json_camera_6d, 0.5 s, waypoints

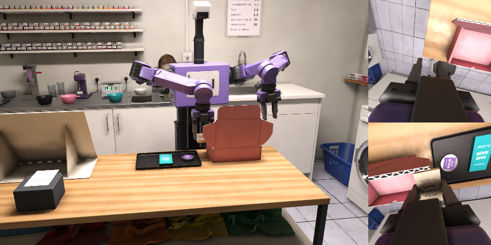R 82 62 1286, 1 96 29, -99 4 -11, 57. L 396 -28 1325, 14 95 30, -98 16 -7, 38. Base. Camera 1384, -1 -96 -28
{"right": {"position": [0.082, 0.062, 1.286], "rotation": [0.118, 0.283, -0.952, -0.993, 0.040, -0.111], "gripper": 0.057}, "left": {"position": [0.396, -0.028, 1.325], "rotation": [0.117, 0.281, -0.952, -0.984, 0.165, -0.073], "gripper": 0.038}, "base": [0.000, 0.000, 0.000]}

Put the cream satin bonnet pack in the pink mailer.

{"right": {"position": [0.263, 0.061, 1.299], "rotation": [0.120, 0.280, -0.953, -0.993, 0.046, -0.111], "gripper": 0.055}, "left": {"position": [0.397, -0.028, 1.325], "rotation": [0.118, 0.281, -0.953, -0.984, 0.164, -0.073], "gripper": 0.038}, "base": [0.000, 0.000, 0.000]}
